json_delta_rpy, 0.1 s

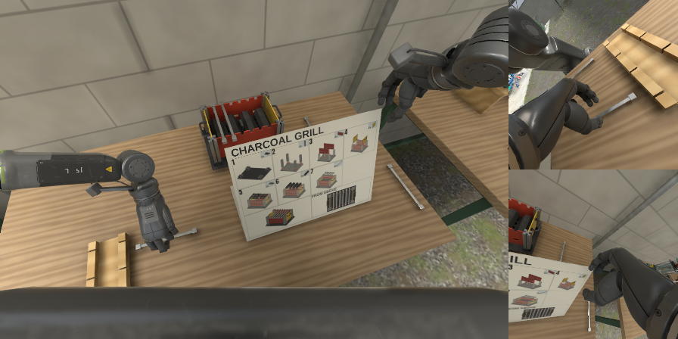R 440 -299 1103, 0 0 -100, 100 -9 0, 40, tips 15 19 124, 24 75 126, 6 74 125, -10 40 66, -22 39 60. L 234 255 831, 0 0 -100, 96 29 0, 30, tips 15 -24 124, 24 -69 125, 6 -69 125, -10 -40 66, -21 -39 60. Base. Head 0 58. Camera 61 0 1457, 53 0 -85, 0 -100 0

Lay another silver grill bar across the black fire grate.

{"left": {"position": {"x": 1.2, "y": -1.2, "z": -0.8}}}
